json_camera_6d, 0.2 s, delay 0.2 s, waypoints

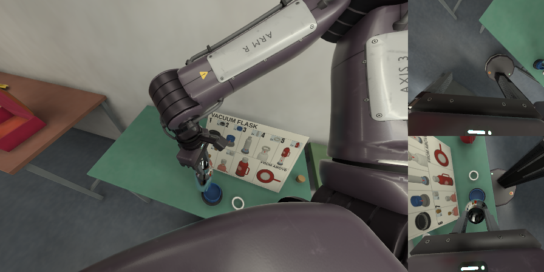R -2 95 445, 23 67 70, -39 73 -56, 38. L -538 88 196, 0 61 79, 95 -24 19, 110. Base. Head -18 52. Camera 679, 0 -61 -79
{"right": {"position": [-0.002, 0.095, 0.445], "rotation": [0.890, 0.146, -0.433, -0.393, 0.727, -0.563], "gripper": 0.038}, "left": {"position": [-0.538, 0.088, 0.196], "rotation": [-0.308, -0.750, 0.585, 0.952, -0.243, 0.188], "gripper": 0.110}, "base": [0.000, 0.000, 0.000], "head": [-0.313, 0.908]}

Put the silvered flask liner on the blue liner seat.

{"right": {"position": [0.034, 0.121, 0.447], "rotation": [0.856, 0.190, -0.480, -0.461, 0.700, -0.546], "gripper": 0.034}, "left": {"position": [-0.537, 0.088, 0.196], "rotation": [-0.308, -0.751, 0.584, 0.952, -0.242, 0.190], "gripper": 0.110}, "base": [0.000, 0.000, 0.000], "head": [-0.310, 0.908]}
